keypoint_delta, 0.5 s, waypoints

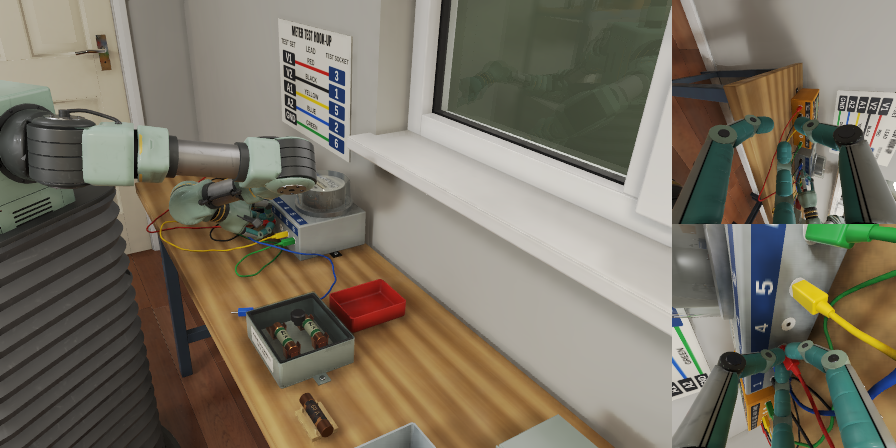R -164 586 1186, 61 48 63, -63 78 1, 6, tips 0 -7 143, 12 3 145, -13 4 145. L -653 517 1486, 82 42 40, 15 -82 56, 28, tips 0 22 146, 19 -11 146, -19 -11 147. Base. Camera 1397, 0 45 89, 100 0 0

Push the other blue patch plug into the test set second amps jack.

R509457458470484539433520526t500483504i509509501m492508501 L500499499499504498500497503t500499500i500500500m500500500 B500500500
